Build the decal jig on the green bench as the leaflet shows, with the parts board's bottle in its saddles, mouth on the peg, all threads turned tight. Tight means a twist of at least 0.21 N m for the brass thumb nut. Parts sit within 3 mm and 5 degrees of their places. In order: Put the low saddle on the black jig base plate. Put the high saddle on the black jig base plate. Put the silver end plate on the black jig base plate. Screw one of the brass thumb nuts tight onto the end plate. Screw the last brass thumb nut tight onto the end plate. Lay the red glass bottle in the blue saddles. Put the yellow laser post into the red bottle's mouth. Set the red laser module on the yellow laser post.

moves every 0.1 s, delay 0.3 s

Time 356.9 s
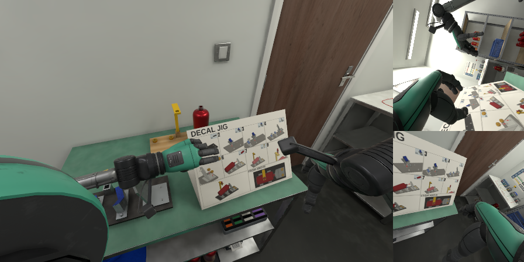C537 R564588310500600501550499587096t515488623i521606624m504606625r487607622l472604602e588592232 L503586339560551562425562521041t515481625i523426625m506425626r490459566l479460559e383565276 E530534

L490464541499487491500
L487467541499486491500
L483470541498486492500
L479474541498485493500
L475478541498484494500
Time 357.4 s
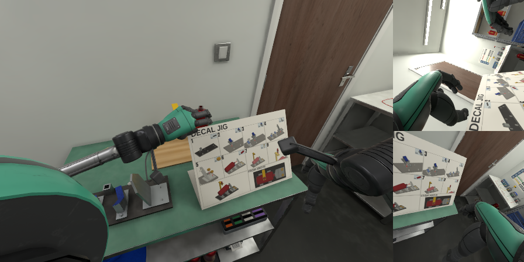C537 R564588310500600501550499587096t515488623i521606624m504606625r487607622l472604602e588592232 L499568359552544573432573504043t515482624i523425625m506424626r490459566l479460559e386570280 E530534

L472482541497483494500
L471486540496483494500
L470490539494483494500
L470495537493484495500
L471500535492485495500
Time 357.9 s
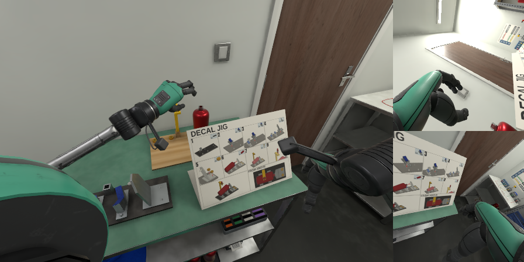C537 R564588310500600501550499587096t515488623i521606624m504606625r487607622l472604602e588592232 L485557381535544582442580482043t515482624i523425625m506424626r490459566l479460559e390574285 E530534

L472506533491486496500e505499511
L472510532490487496500e503495512
L473515532489488496500e502492513
L473520531487489496500
L475526530486490498500
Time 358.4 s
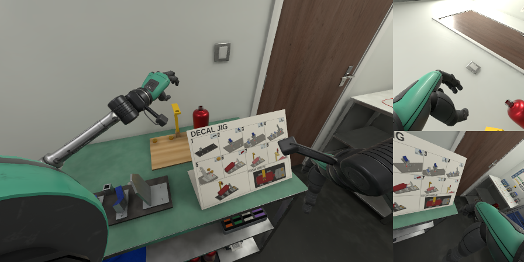C537 R564588310500600501550499587096t515488623i521606624m504606625r487607622l472604602e588592232 L470558399518555582457579457043t515482624i523425625m506424626r490459566l479460559e393574291 E530534

L477530529485492499500
L479534528484494499500
L480536526483496499500
L481539523482497500500
L482540521482498501500
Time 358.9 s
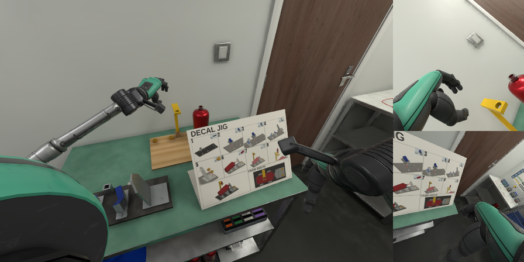C537 R564588310500600501550499587096t515488623i521606624m504606625r487607622l472604602e588592232 L457573414509573567469567432043t515482624i523425625m506424626r490459566l479460559e394566299 E530534

L484542518483499501500
L486544516483499501500
L487546513482500502500
L487547509482500503500
L487548505483500503500
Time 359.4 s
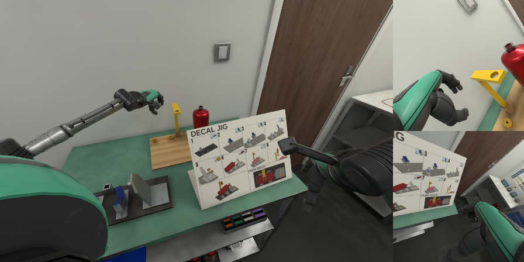C537 R564588310500600501550499587096t515488623i521606624m504606625r487607622l472604602e588592232 L448595424506591542472542414043t515482624i523425625m506424626r490459566l479460559e399562308 E530534

L487549501484500503500
L487548498485500503500
L487545495486499502500
L490535494489499502500
L493523495493499502500
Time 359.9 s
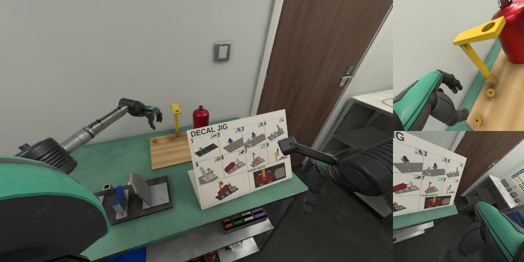C537 R564588310500600501550499587096t515488623i521606624m504606625r487607622l472604602e588592232 L441620426502599513470513405043t515482624i523425625m506424626r490459566l479460559e412569315 E530534

L496511497
hold
L500499500500500500500
hold
hold
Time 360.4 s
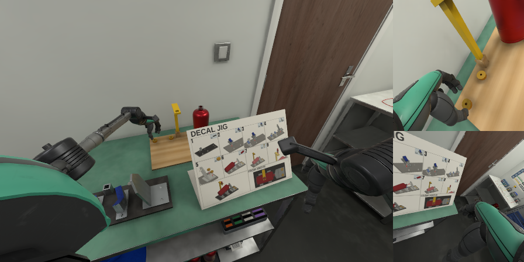C537 R564588310500600501550499587096t515488623i521606624m504606625r487607622l472604602e588592232 L437631423499600502471501404043t515482624i523425625m506424626r490459566l479460559e417571318 E530534

L500500500
hold
L498501500
L496504500
L495510500499499500500
L496517499
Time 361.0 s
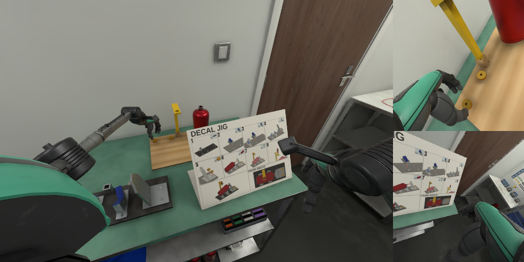C537 R564588310500600501550499587096t515488623i521606624m504606625r487607622l472604602e588592232 L437631423499600501471501404043t515482624i523425625m506424626r490459566l479460559e417571318 E530534

L498519499
L499517499
L499510500
hold
hold
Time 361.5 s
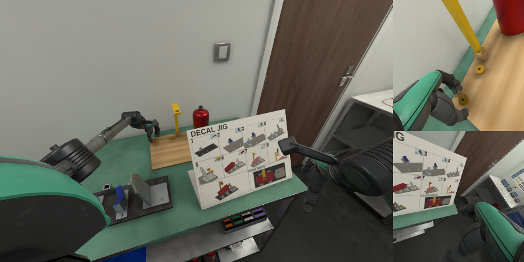C537 R564588310500600501550499587096t515488623i521606624m504606625r487607622l472604602e588592232 L435638423500600500472500404043t515482624i523425625m506424626r490459566l479460559e421572319 E530534

hold
L500500500
Lt500497500i500503500m500503500
L500502500t500494500i500505500m500506500
L500503500i500505500
Lt500496500i500505500m500506500
L500501500t500496500i500505500m500506500
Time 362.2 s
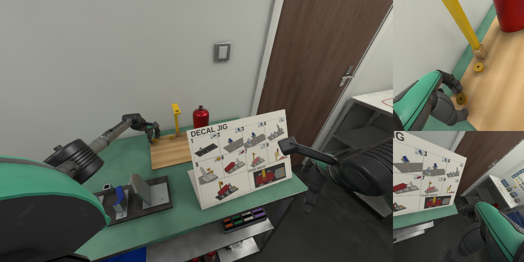C537 R564588310500600501550499587096t515488623i521606624m504606625r487607622l472604602e588592232 L435640423499600500472500404039t515480624i523427625m506426626r490459566l479460559e422573319 E530534

Lt500496500i500505500m500506500
L500500500t500496500i500505500m500506500
L500501500t500496500i500506500m500506500
Lt500499500i500501500m500501500
Lt501494499i500502499m500502499r500500499
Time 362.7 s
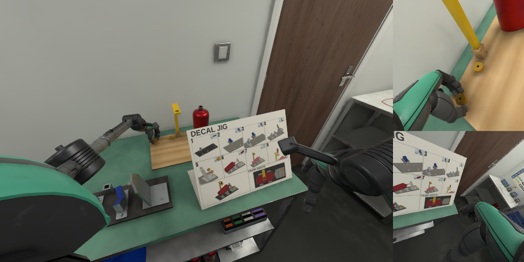C537 R564588310500600501550499587096t515488623i521606624m504606625r487607622l472604602e588592232 L435640424500600501472501404024t515474624i524434626m506436626r490459566l479460559e422573319 E530534

L500501499t501489497i499504498m500503497r500500497l500500498
Lt501487496i499505498m500505497
Lr500500497l500500497
L500497500t501489497i499507498m500506498r500500497
L500493500r500500497l501499498
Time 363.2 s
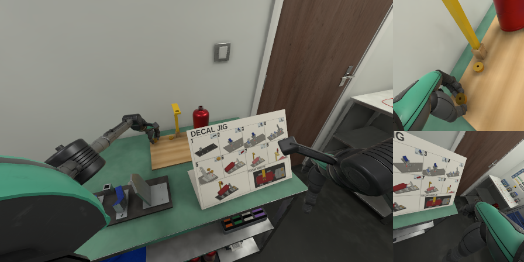C537 R564588310500600501550499587096t515488623i521606624m504606625r487607622l472604602e588592232 L435641423499600501472500404021t515472624i524435625m506437625r490459564l479460558e422573319 E530534

L500488500r500500497l501499498
L499487500
L500491499r500499497l500500498
hold
L500499500r499499498l500500498
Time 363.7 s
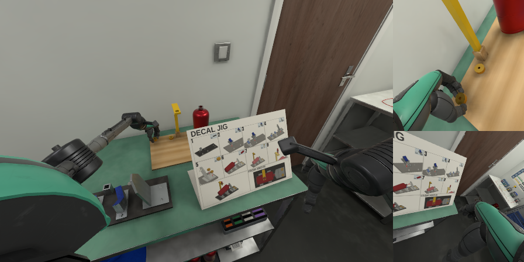C537 R564588310500600501550500587096t515488623i521606624m504606625r487607622l472604602e588592232 L435637423499600501472500404021t515472624i524436625m506437625r490459560l479459554e420572318 E530534

hold
L500499500500501500500
L501499497500503500500r500499499l500499499
L502498493500505500500
L503497487500510500500
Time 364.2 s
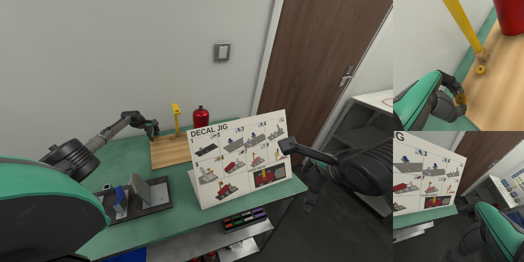C537 R564588310500600501550499587096t515488623i521606624m504606625r487607622l472604602e588592232 L435636423499600500472500404021t515472624i524436625m506437625r490458557l479459552e420572318 E530534

L505496483500514499500
L506495479500516499500
L506495477500517499500
L506495476499518500500
L507495475499518500500
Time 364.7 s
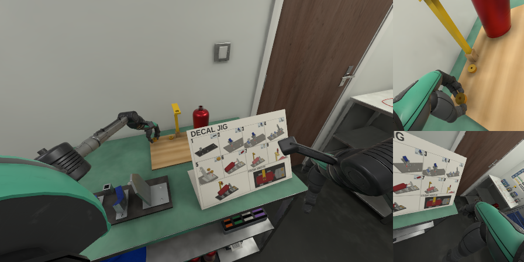C537 R564588310500600501550500587096t515488623i521606624m504606625r487607622l472604602e588592232 L437635417500600501455501411021t515472624i524436625m506437625r490458556l478458551e413572314 E530534

L508495474499517499500
L507495474500517499500e483492490
L507495474500518500500
L507495473499518500500
L507496473499518499500
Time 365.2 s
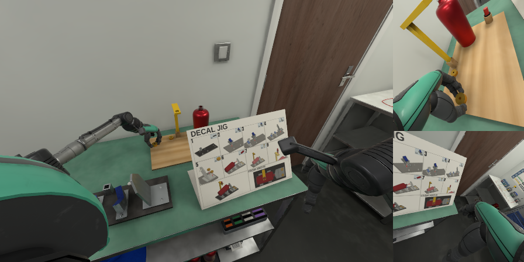C537 R564588310500600501550500587096t515488623i521606624m504606625r487607622l472604602e588592232 L441633404500600501430500429021t515472624i524436625m506437625r490458556l478458551e404570308 E530534

L507496473499517499500
L508496473499517500500
L508495472499518500500
L507496472499518499500
L507496473500517499500
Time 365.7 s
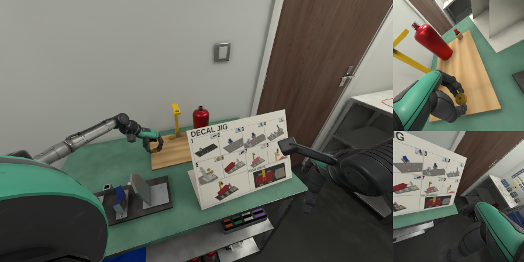C537 R564588310500600501550500587096t515488623i521606624m504606625r487607622l472604602e588592232 L445631390499600501412500453021t515472624i524436625m506437625r490458556l478458551e398567304 E530534

L507497473500517500500
L508497473499518500500
L508497473499518500500
L508498473499517500500
L507498473499517500500
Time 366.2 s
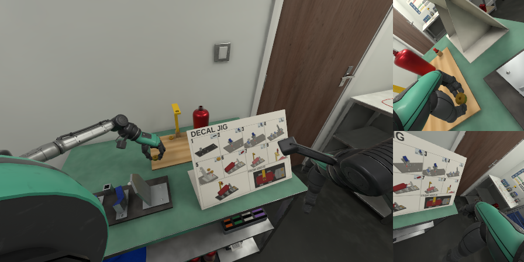C537 R564588310500600501550499587096t515488623i521606624m504606625r487607622l472604602e588592232 L449629377499600501401500483021t515472624i524436625m506437625r490458556l478458551e393563301 E530534

L507499474499517499500e496492499
L506499475500517499500e497493500
L507500475500517500500
L507500476500518500500
L506501476499518500500
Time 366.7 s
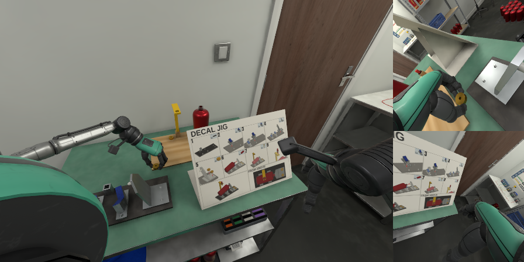C537 R564588310500600501550500587096t515488623i521606624m504606625r487607622l472604602e588592232 L452629363500600501401500513021t515472624i524436625m506437625r490458556l478458551e391559299 E530534

L506501477499517500500
L506501480499515500500
L504501485500512500500
L503501490500508500500
L501500495
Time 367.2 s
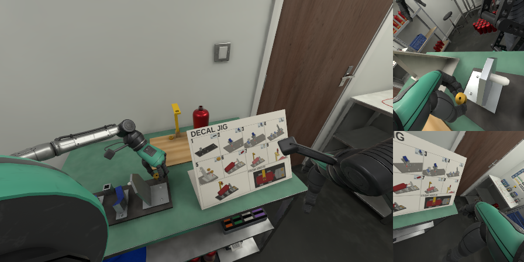C537 R564588310500600501550499587096t515488623i521606624m504606625r487607622l472604602e588592232 L456629352500600500409499542021t515472624i524436625m506437625r490458556l478458551e391559299 E530534

L501500498499501500500
hold
hold
hold
hold
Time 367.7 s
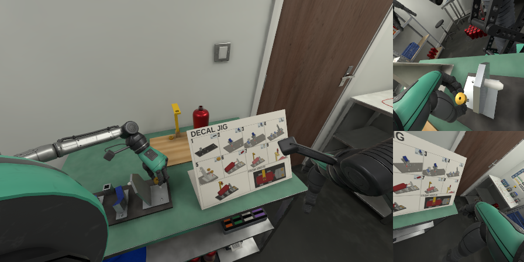C537 R564588310500600501550499587096t515488623i521606624m504606625r487607622l472604602e588592232 L456630349500600500413500549021t515472624i524436625m506437625r490458556l478458551e391560299 E530534

L501504500
L502510499
L503513499
L504512499
hold
L501502499
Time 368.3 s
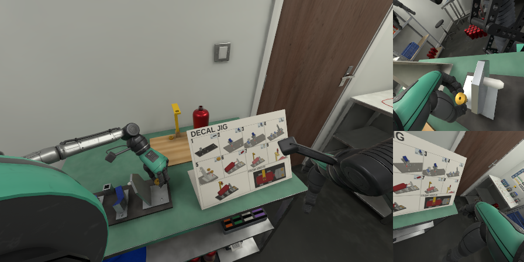C537 R564588310500600501550499587096t515488623i521606624m504606625r487607622l472604602e588592232 L457633349500600500413500549021t515472624i524436625m506437625r490458556l478458551e392563299 E530534

hold
hold
L500501500
L499503500
L499505500
L500505500
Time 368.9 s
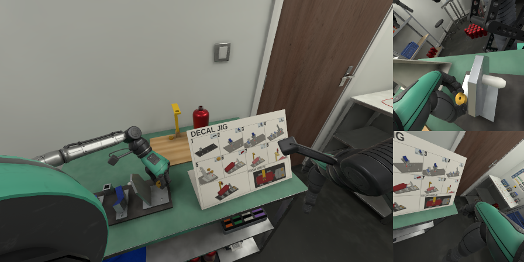C537 R564588310500600501550499587096t515488623i521606624m504606625r487607622l472604602e588592232 L458635348500600500413500549021t515472624i524436625m506437625r490458556l478458551e393564299 E530534

hold
hold
hold
L500502500500512500500
L500502499500522500500
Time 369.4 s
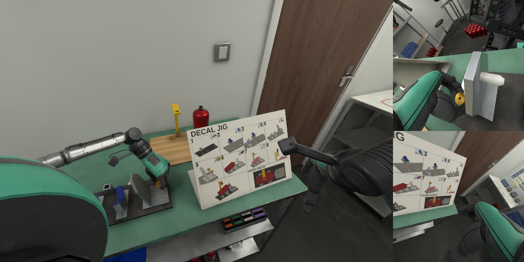C537 R564588310500600501550499587096t515488623i521606624m504606625r487607622l472604602e588592232 L458636349500600500413500549020t515472624i524436625m506438625r490458556l478458551e393565299 E530534

L500501499500518500500
L500499499
L499497500
L500496500
L500497500
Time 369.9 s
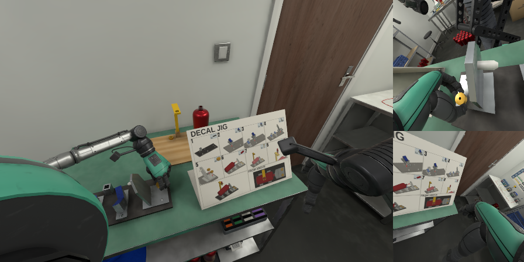C537 R564588310500600501550500587096t515488623i521606624m504606625r487607622l472604602e588592232 L457636348500600500425500566021t515472624i524436625m506438625r490458556l478458551e396569301 E530534

hold
L500499500
hold
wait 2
L500497500500495500500t500488497i499506499m500505499r500499499
L500494500500489500500
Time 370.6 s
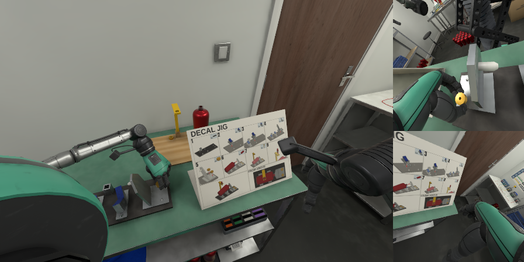C537 R564588310500600501550499587096t515488623i521606624m504606625r487607622l472604602e588592232 L458635348500600500425500566021t515472624i524436625m506438625r490458556l478458551e396568301 E530534

L500492500500485500500
L500493500500486500500
L500495500500491500500
hold
hold
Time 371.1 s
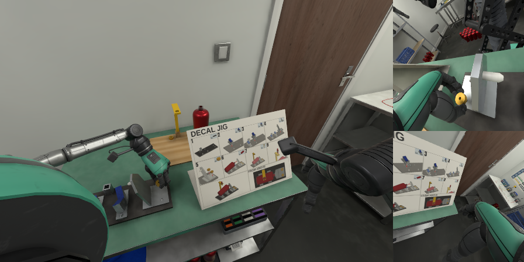C537 R564588310500600501550499587096t515488623i521606624m504606625r487607622l472604602e588592232 L458633348499600500414499552021t514472624i524436626m506437626r490457556l478458551e393564299 E530534

hold
L501505499
L502509499
L501508499
hold
L500500500t502488497
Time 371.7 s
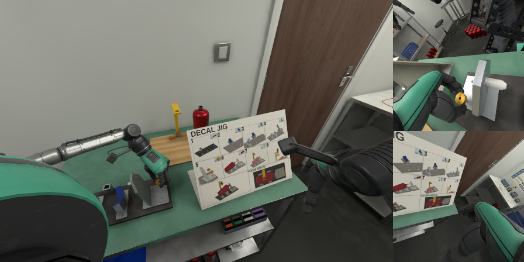C537 R564588310500600501550499587096t515488623i521606624m504606625r487607622l472604602e588592232 L458634348500600500413500549021t514472624i524436626m506437626r490457556l478458551e393564299 E530534

hold
hold
L500501500
L500503500
L500504500
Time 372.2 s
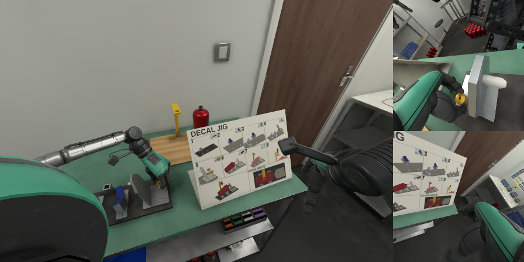C537 R564588310500600501550499587096t515488623i521606624m504606625r487607622l472604602e588592232 L458635348499600500413499549021t515472624i524436626m506437626r490457556l478458551e393565299 E530534

L500503500
hold
hold
L500500500
hold
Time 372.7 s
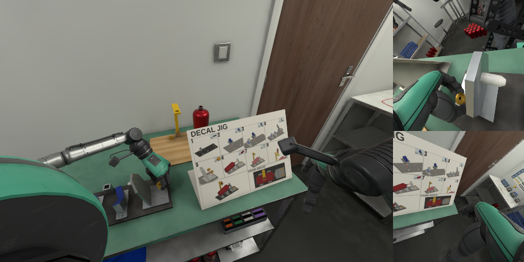C537 R564588310500600501550499587096t515488623i521606624m504606625r487607622l472604602e588592232 L458637348500600500413500549021t515472624i524436626m506437626r490457556l478458551e393566298 E530534

hold
L500501500
L500502500500503500500
L500502500500521500500
L500501500500538500500
L500499500500532500500
L500497500
L500496500
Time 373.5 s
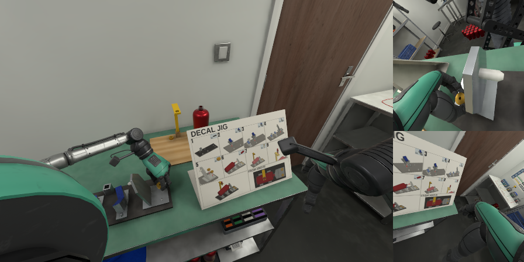C537 R564588310500600501550499587096t515488623i521606624m504606625r487607622l472604602e589592232 L458637349500600500423500564021t515472624i524436626m506438626r490457556l478458551e398571302 E530534

L500495500
hold
L500496500
hold
hold
